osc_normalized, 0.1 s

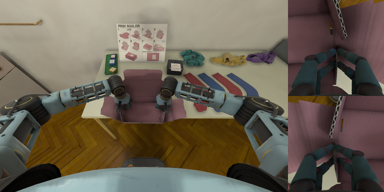R 455 -111 819, 13 1 -99, -6 100 0, 0, tips 19 -10 129, 19 3 129, -19 8 129, -19 -6 131. L 461 120 822, 12 -1 -99, 11 99 0, 0, tips 18 10 129, 19 -7 128, -19 -8 128, -19 9 128. Base. Head 0 54. Camera 126 0 1389, 58 0 -81, 0 -100 0

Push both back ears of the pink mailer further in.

[0.000, 0.000, 0.000, 0.000, 0.000, 0.000, 1.00, 0.000, 0.000, 0.000, 0.000, 0.000, 0.000, 0.000, 0.000, 0.000, 0.000, 0.000, 0.000, 0.000, 0.000, 0.004, 0.000, 0.000, 0.004, 0.79, 0.000, 0.036, 0.004, 0.000, -0.039, 0.007, 0.000, -0.039, 0.004, 0.000, 0.033, 0.007, 0.000, 0.000, 0.000, 0.000, 0.000]
